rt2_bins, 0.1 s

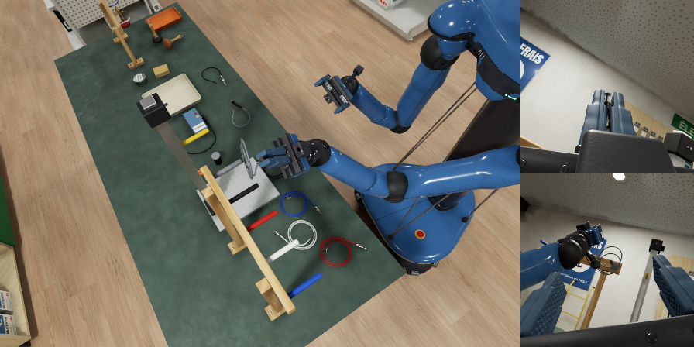R 463 -213 310, 63 52 59, 26 -85 47, 94. L 749 45 519, 66 25 71, 0 -94 34, 8. Camera 813 390 1091, -6 -48 -87, -93 34 -12

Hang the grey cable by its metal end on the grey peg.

0 128 128 128 128 128 128 0 137 130 128 126 128 127 255
